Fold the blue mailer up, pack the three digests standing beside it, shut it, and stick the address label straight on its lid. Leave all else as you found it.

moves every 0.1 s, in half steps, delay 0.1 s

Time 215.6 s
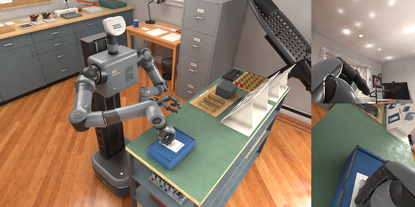C536 R514714459483598488583520552000t515538623i524548623m506548623r487552621e415670447 L535690498574530440445579472005t517469624i525439625m506456574r487460567e515719603

hold
hold
hold
R496492501t500501499i501506502m500504501r500502500 L505496504t500506500i500494501
R496472499t500492500i501516503m500513502r499509501 L509494510t500512500i501488501
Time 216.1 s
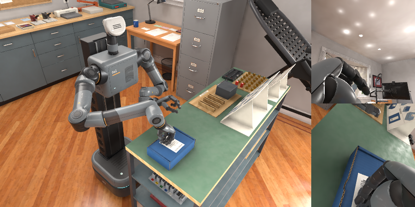C536 R514714459483598489583521552000t515538623i524549623m506549623r487552621e415670447 L536690498574531440445579472005t517469624i525439625m506456574r487460567e515719604

R492454491t500481501i502521502m500524503r498520500 L513492513t500517500i501484500
R485448482t500479501i502522501m500518501 L511490512i501487500
R470448464m500514499r499511499 L509490511
R459448446t501494500m500506499r499508500 L509490511
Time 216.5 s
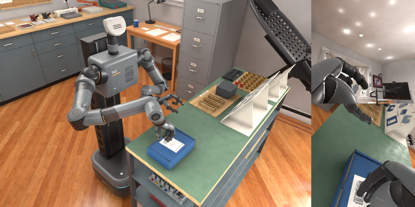C536 R511705456482598489583521552034t515521624i526572626m506570626r485570621e412665446 L538689500574531440445579472029t517485624i526422625m506456574r487460567e516719606

R451446439i500502499m500504499 L509490511
R450446437500500500500m500502500 L511490512
R451446439r500501500e465468499 L511492512
R451448439e468468500 L511492512
